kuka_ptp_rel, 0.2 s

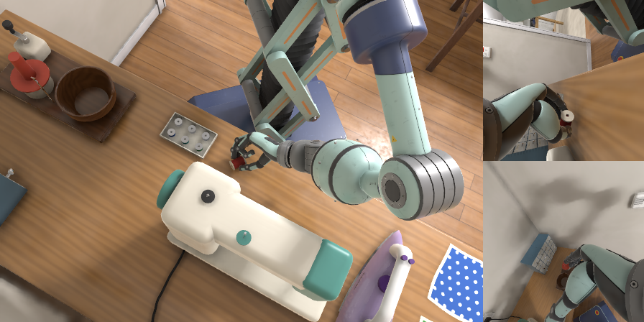R joints 133 39 -63 113 -72 101 -37, 362 -65 743, 19 72 -66, 75 -54 -37, 96, tips 15 -12 123, 21 106 124, 4 106 125, -13 107 122. L joints 12 80 -92 116 -94 -36 78, 260 320 32, 72 11 -68, -15 99 -1, 21, tips 15 -31 123, 24 -67 125, 6 -66 124, -10 -40 61. Torso joints 495. Camera 397 638 994, -14 -31 -94, -96 29 5

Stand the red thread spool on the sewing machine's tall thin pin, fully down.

L: PTP_REL {A1 1.90, A2 1.90, A3 2.30, A4 6.12, A5 6.82, A6 3.19, A7 0.01}
L: GRIP(5.9)
L: SET_thumb({thumb_x 0.1, thumb_y -2.4, thumb_z -0.8})
L: SET_index({index_x -0.5, index_y 0.6, index_z -1.0})
L: SET_middle({middle_x 0.1, middle_y 2.0, middle_z -0.2})
L: SET_ring({ring_x 0.0, ring_y 0.0, ring_z -1.1})
